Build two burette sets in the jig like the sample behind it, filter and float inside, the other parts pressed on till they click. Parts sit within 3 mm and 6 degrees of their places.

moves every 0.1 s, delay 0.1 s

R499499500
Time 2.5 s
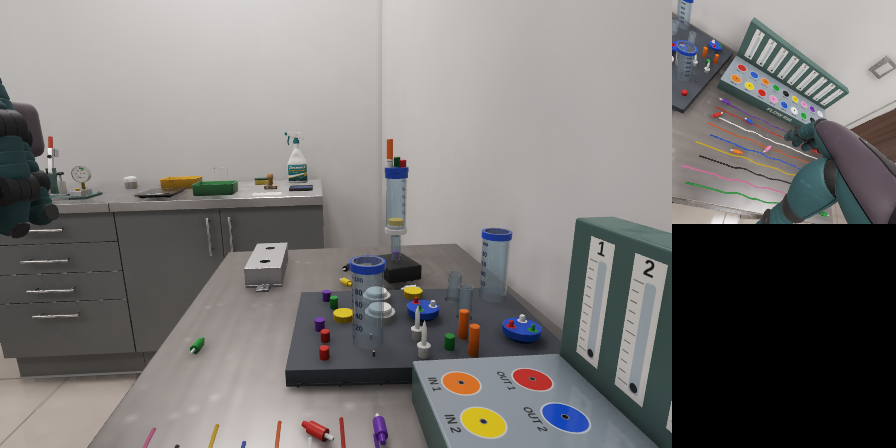C514 R446507303500600500598500480096t515488623i521606624m504606625r487607622l472604602e397381346

Rm500498500
Ri498500500m500481499r500489501l500498501
Ri496500500m500456485r500458494l502476507
Ri495500500m502445462r502437467l506446496
Rm502459456r503449447l507439468
Ri498500500m502482469r502477457l505461455
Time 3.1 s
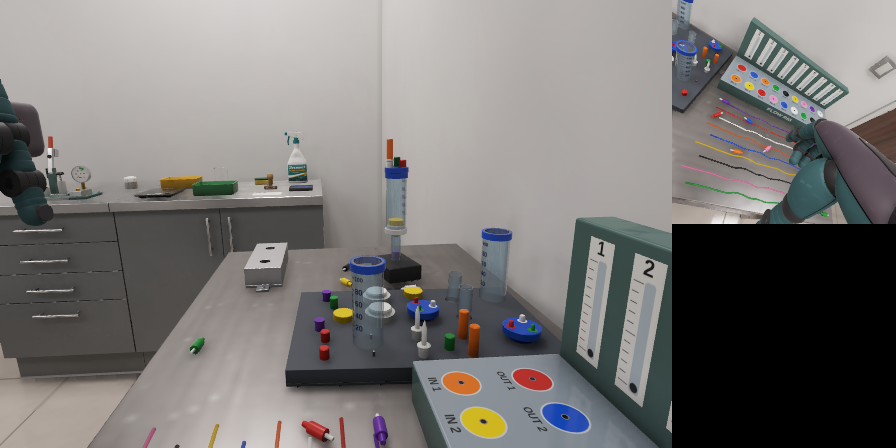C514 R446507303500600500598500480080t515488623i517606624m504561609r488562613l474577609e397381346

Rl501489465
Rm500499494r500500496l500500486
Rm500500495r500500498l501500496
Rr500500498l501500498 B505499500
Rr500500498l501500498 B517498500
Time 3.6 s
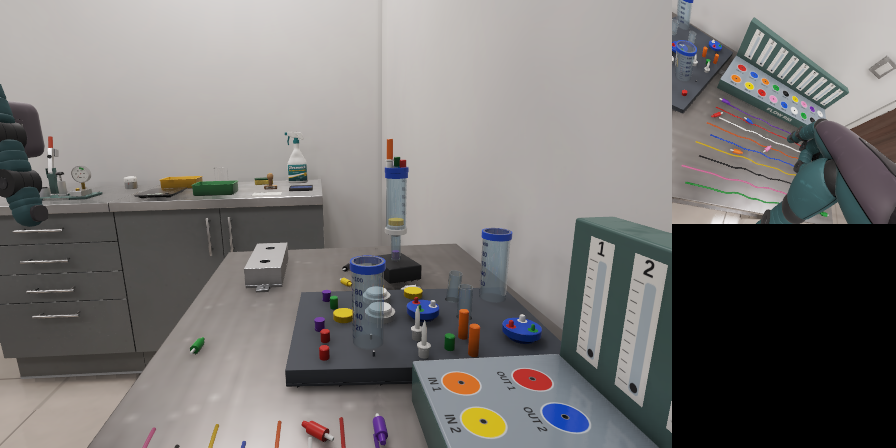C514 R446507303500600500598500480072t515488623i515605624m506543576r490539570l479538563e397381346

Rr500500498 B532497500
R503502499r500500498l500500499 B542496500
B544495501
Rr500501499l500501499 B538496501
Rr500501499 B524497500
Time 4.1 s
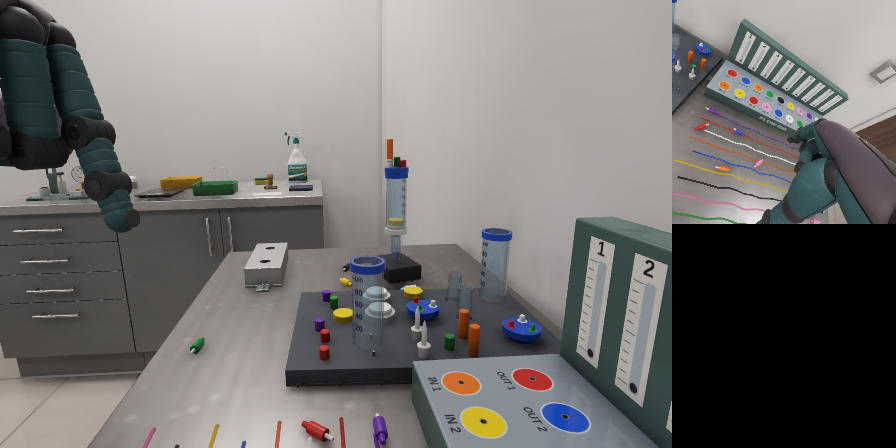C514 R463507298500600500598500480072t515488623i515605624m506543574r490539567l479538561e413381341

B508499500
hold
hold
hold
hold
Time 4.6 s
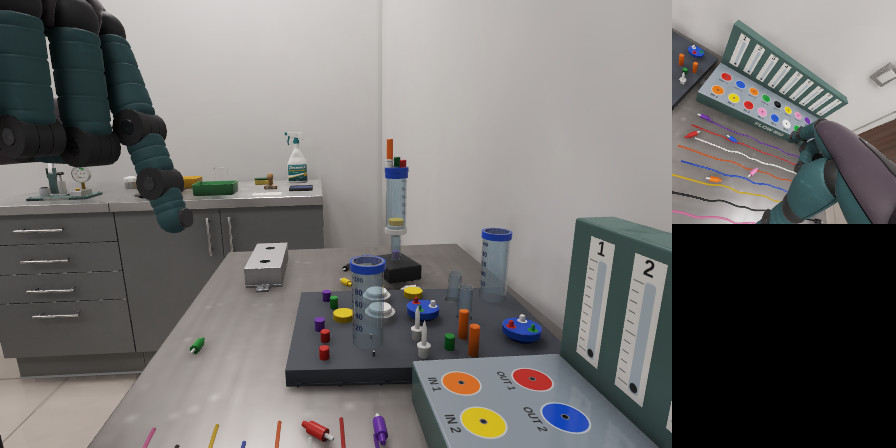C514 R467506296500600500598500480072t515488623i515606624m506543574r490540566l479539560e418380340

hold
hold
hold
R500496502
R503493505500499500500t500505501i500495501
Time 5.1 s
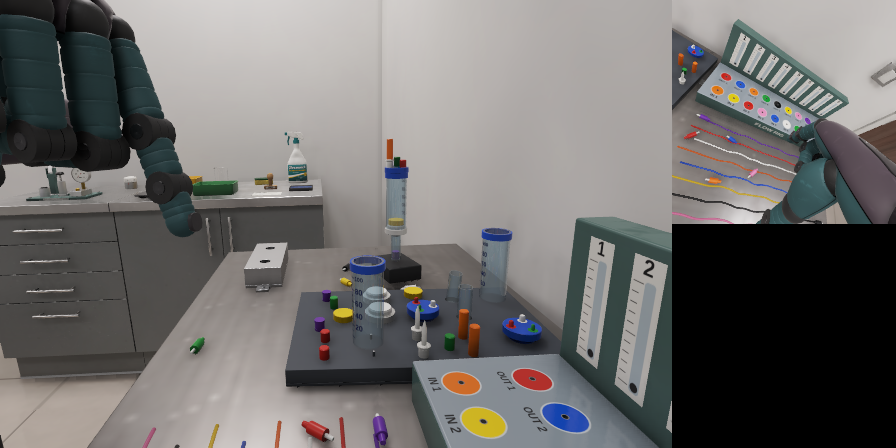C514 R468507296500600500598500480072t515488623i515606624m506543574r490540566l479539560e419381339

R509492512500496500500t500512501i500489501
R516493519500493499500t500513501i500486501
R524495528500489499500t500513500i500487500
R531497535500486499500t500512500i500487500
R535498540500484499500t500513500i500487500
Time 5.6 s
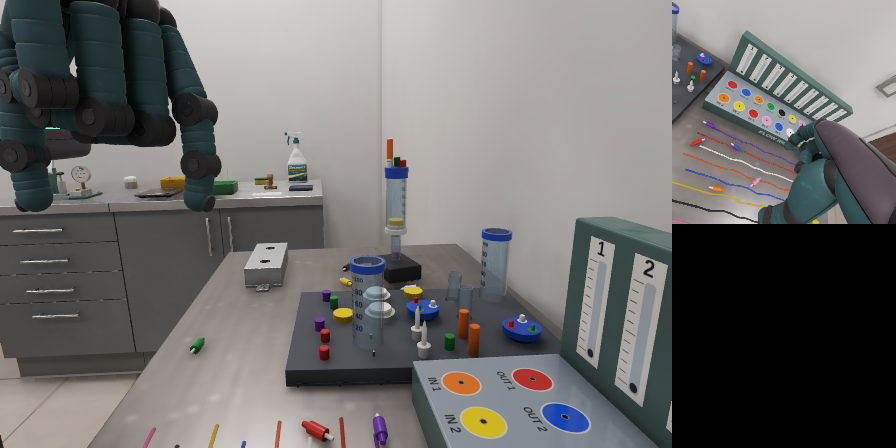C514 R473505301500600500599500486050t515502624i516590625m506543574r490540566l479539560e418380342

R537500543500484499500t500508500i500493500
R538501544501483499500t501515499i501487499m500500499r500500498l500500499
R538502545501483499500t500502500i500496500m500500501r500500499l500500499
R538503544501483499500t499502500i499498500m500500501l501500500
R538503545500483499500t501513498i501486498m500500499l500500499
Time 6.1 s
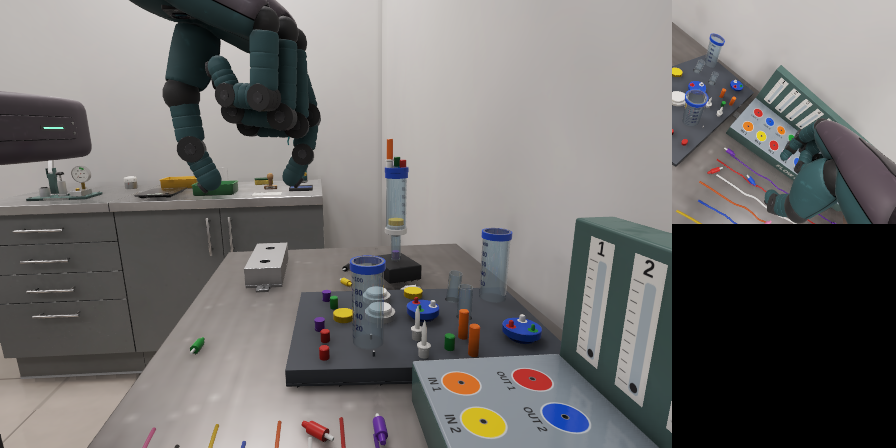C514 R488505318501600500600499509024t516519624i516573625m506543574r490540565l479539559e423381345

R538504544500483498500t503532491i504469490m500500497r500500497l500500498
R538504545500482498500t500498500i500504500m500501500r500500501l500500501
R538505544501483498500i498516503m500500502
R538506544501483499500t498481504m500500502r500500502
R537507543501483499500
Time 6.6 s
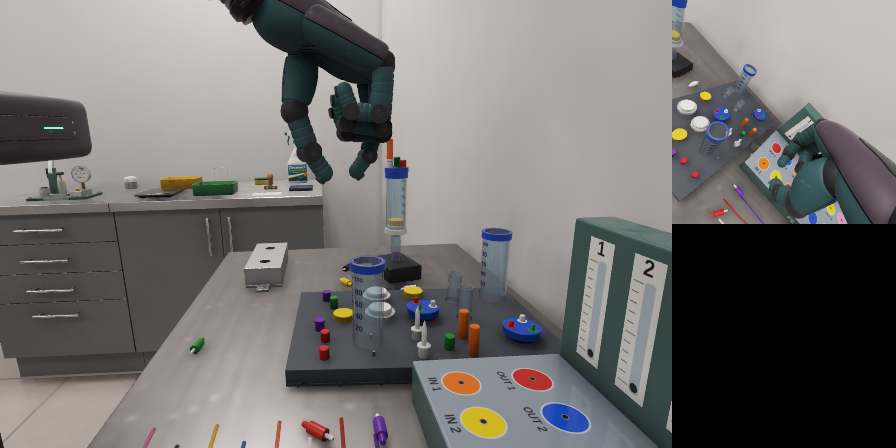C514 R504507337502600501594498533015t516526623i517568624m506544574r490540566l479539559e431385348

R537507543500483499500
R534507540500484499500
R531507536500485499500
R526508531500488498500
R521508525501490499500
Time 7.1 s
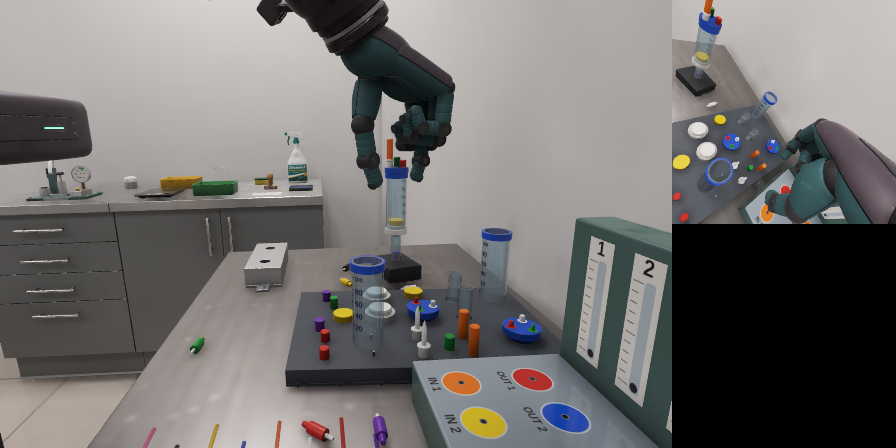C514 R518510354502600502584497553026t515518624i516575625m506543574r490540566l479539560e441392352

R515508518501493499500
R511507512500495499500
R506505507
hold
hold
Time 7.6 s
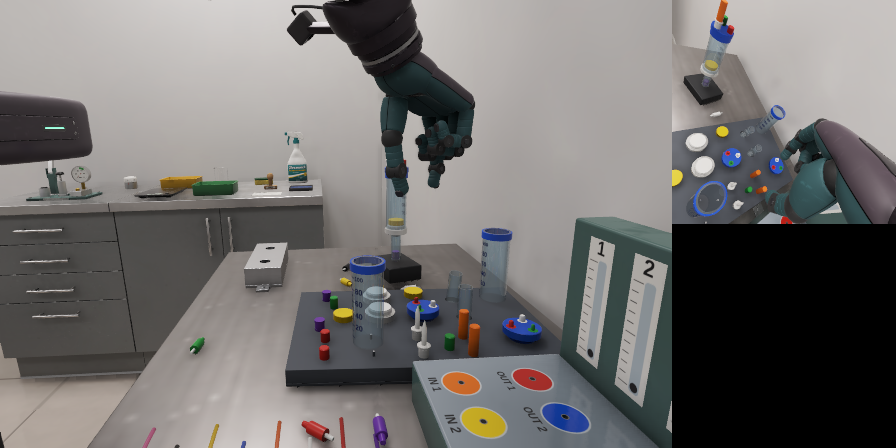C514 R525513362503600502579496562026t515518624i516575625m506543574r490540566l479539560e447397354

hold
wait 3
R497499498
hold
hold
hold
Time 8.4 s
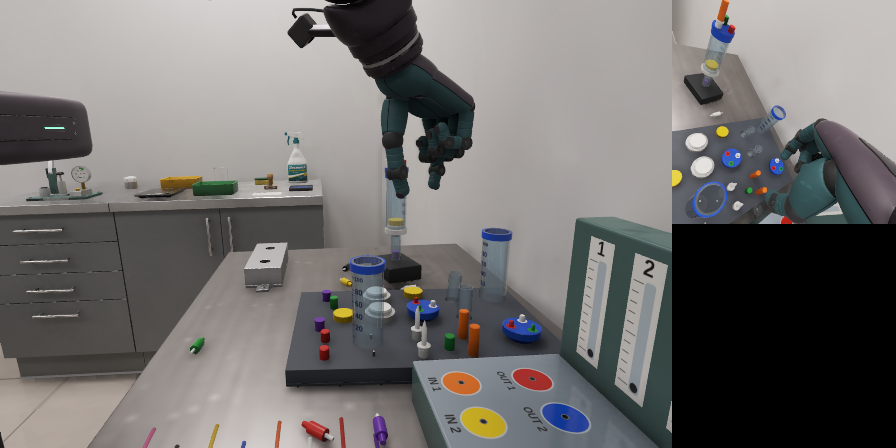C514 R525513362504600502578496562026t515518624i516575625m506543574r490540566l479539560e447397354

hold
R501499501
R505502504
R511511509
R517523513
R523536518e528532500
R528546522e533541500
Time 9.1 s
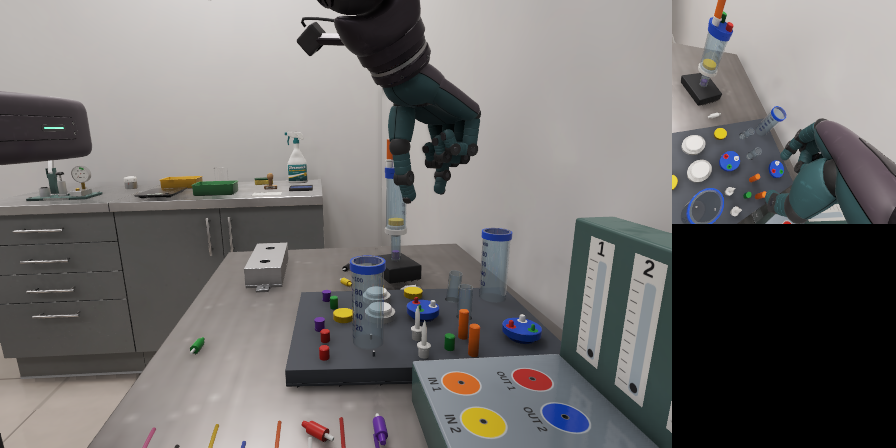C514 R528516364503600502578496562026t515518624i516575625m506543574r490540566l479539560e450400355

R530552524
R530554524
R528554522
R525552520
R520547516
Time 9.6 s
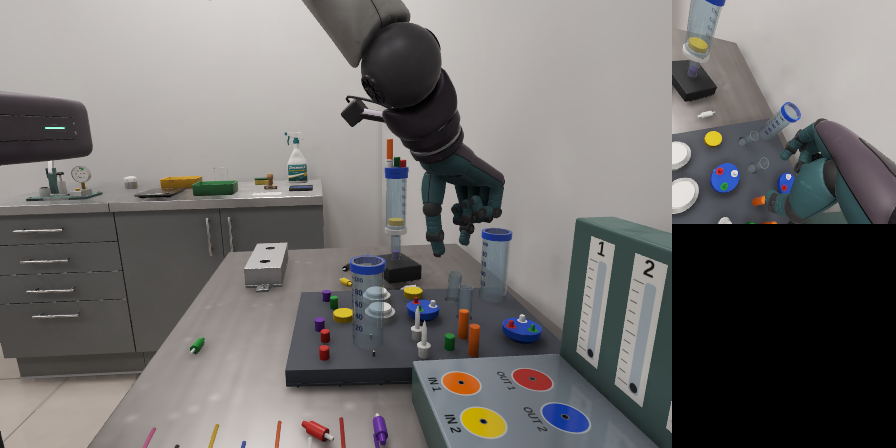C514 R540537374503600502578496562026t515518624i516575625m506543574r490540566l479539560e463418357

R515541512
R509532507
R504524503501501500500
R500514500
R499507499
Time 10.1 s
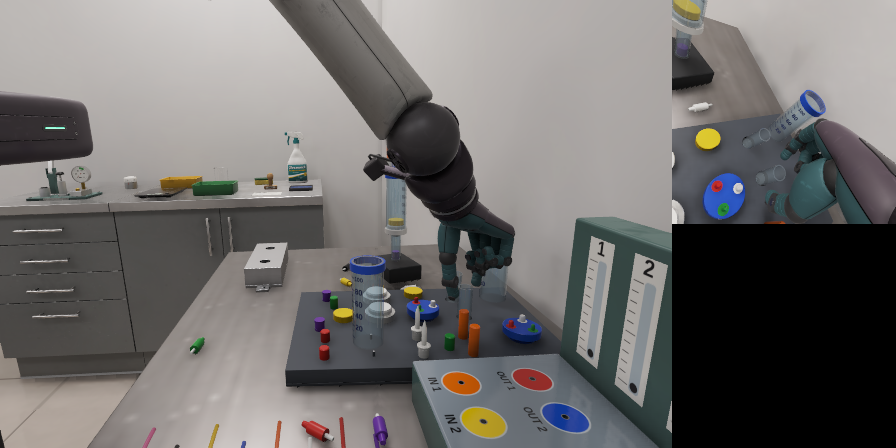C514 R546553379503600503578496562026t515518624i516575625m506543574r490540566l479539560e470433359

hold
hold
R499499500
hold
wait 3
R499498500
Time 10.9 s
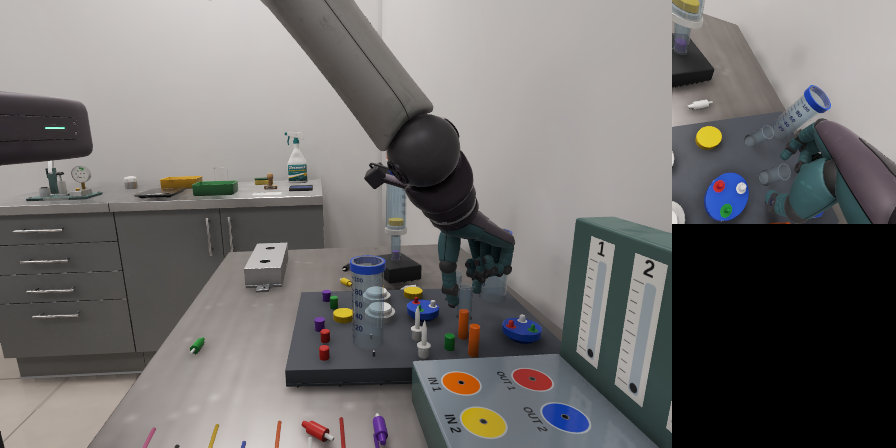C514 R546555379503600503579496561026t515518624i516575625m506543574r490540566l479539560e470435359

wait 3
Rt500501500
R498500498t500506499i500495499m500500499r500500499l500500499
Rt500505500i499496500m501500500r500501500
Rt500504500i499496500m501500500
R499499499t500502501i500497501m500500501
Rt500503500i500496500
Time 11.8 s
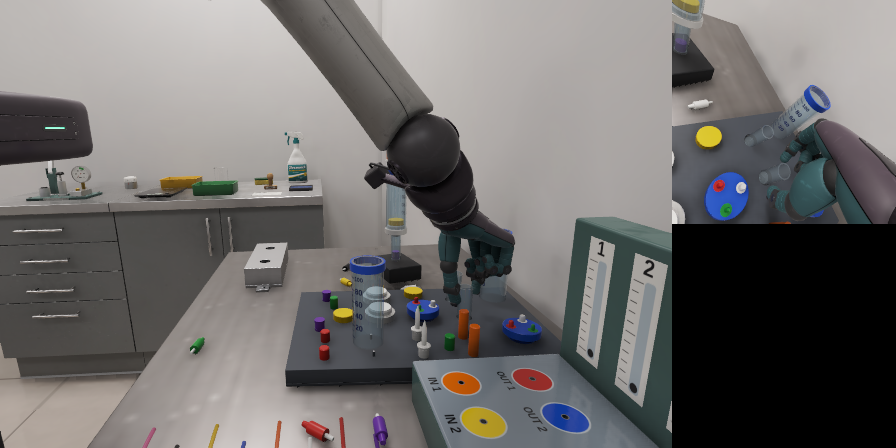C514 R546555379503600503579496561019t515523624i515571625m507543574r490541566l478539559e470435359

Rt500504500i500495500m499500500r500499500l500500501
Rt500505500i500494500
Ri500495500
Rt500504500i501494500
Rt500504500i501494500
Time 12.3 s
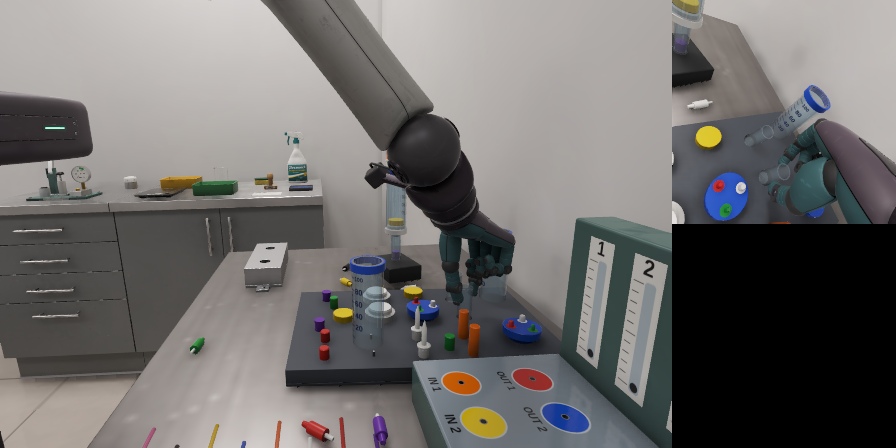C514 R546555379503600503579496561010t515529624i515564626m506543574r490540566l478539560e470435359

Rt500504500i501494500
Rt500503499i500496498l501500499
Rt501509497i501490496m500500498r500501498l501500498
Rt501515495i502485494m500500497r500500497l501500497
R498498499t501516495r500500497
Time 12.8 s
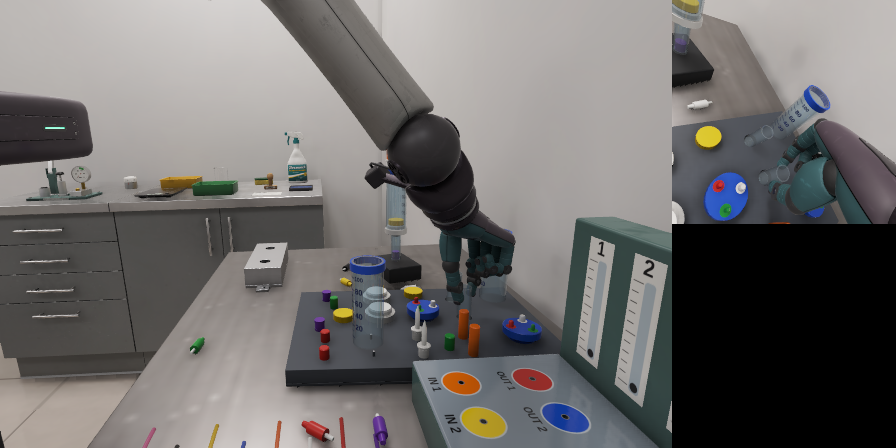C514 R546555379503600503579496561007t515530624i516560625m506544573r490540565l479539559e470435359

R498491499t501516495m500500497r500500497l501500497
R498482500m500500497r500500497
R497470501m500500497r500500497l500500498e493478502
R494463503m500500497r500500497l500500498
R485463509
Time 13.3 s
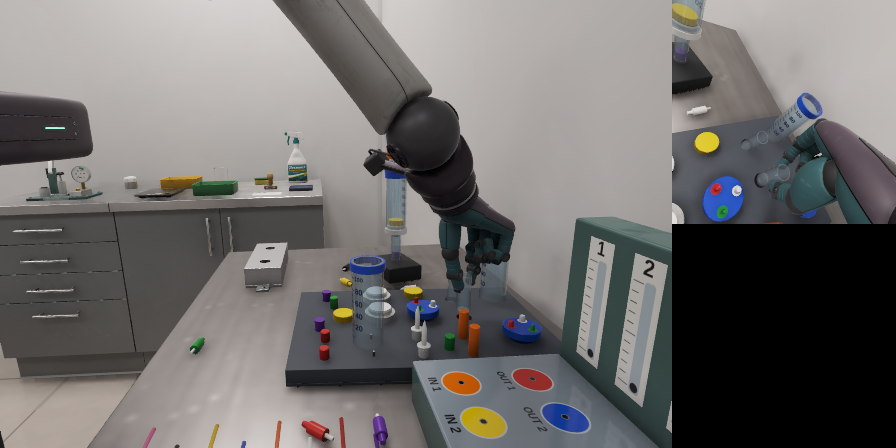C514 R546549379503600503579496561006t515531624i516560625m506544569r490540561l479539555e469432359

R474469518m500500497r500501497l500501498
R462477528500499500500
R452484536m500500497l500501498
R446489540
R442493542m500501498r499501499l500501499
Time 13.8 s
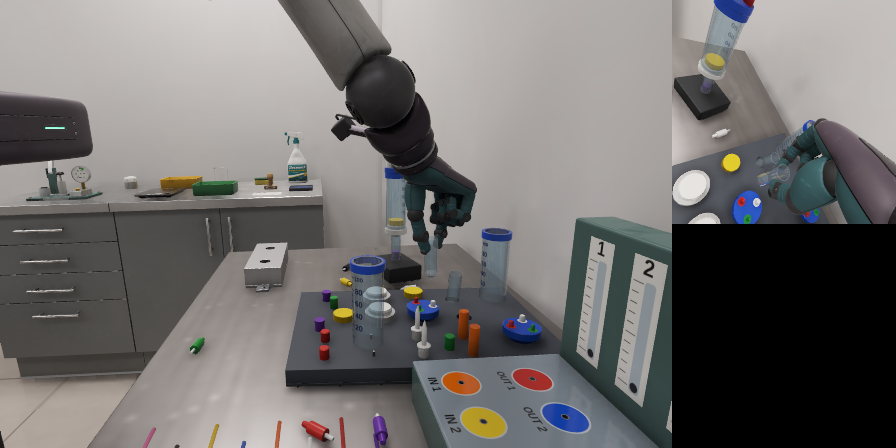C514 R534539388504600503579495562006t515531624i516560625m506544565r490541557l479540552e463417359

R440495543
R440497544
R441498543m500500499r500502499
R442499542
R443499541
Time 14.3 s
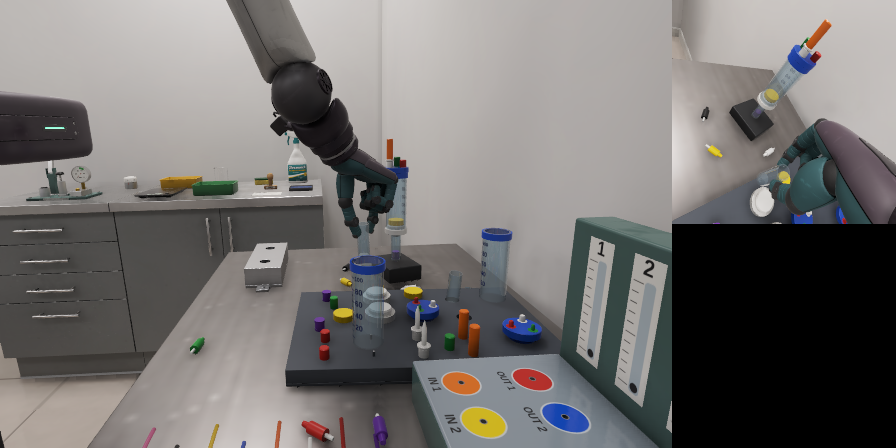C514 R510537406503600503578496562006t515531624i516560625m506545563r490542556l478541551e455407371

R443499541e469490562
R443500542
R443501542
R444501541
R447503538
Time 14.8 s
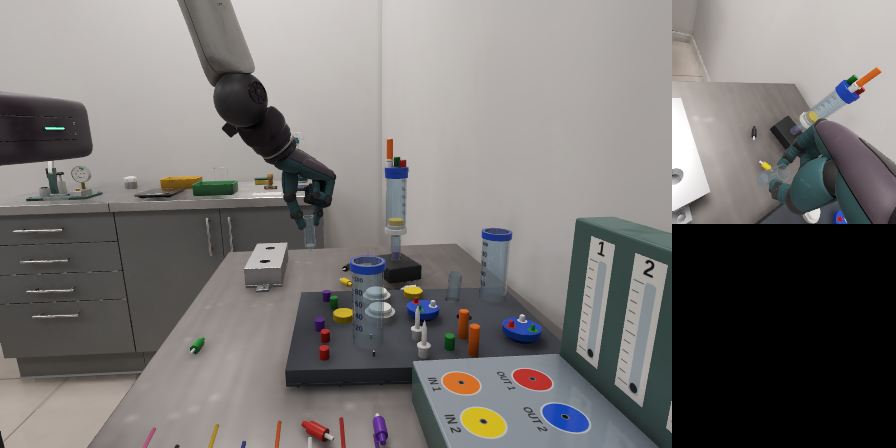C514 R487537423503600503578496562006t515531624i516560625m506545563r490543556l478541551e443403395

R453505533
R461507528
R472510519
R482511512
R491509505
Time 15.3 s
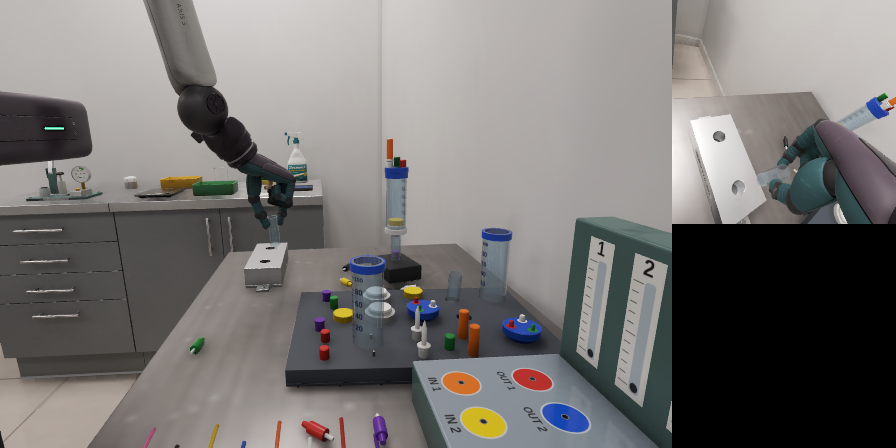C514 R471540434503600503578496562006t515531624i516560625m506545563r490543556l478541551e430404410

hold
hold
hold
hold
R493501501499500500500
R489503502497500501500
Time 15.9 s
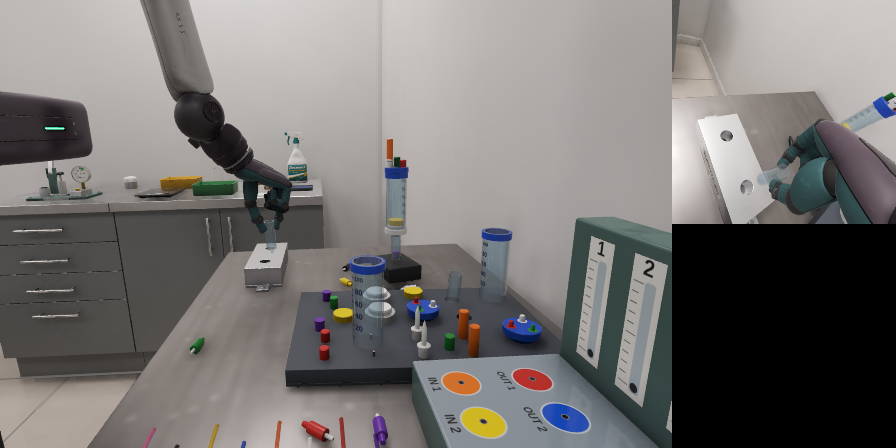C514 R469542435503600503578496562006t515531624i516560625m506545563r490543556l478541551e430406413

R487506503
R490508502497500501500
R494509501497500501500
R497509500
R499509499
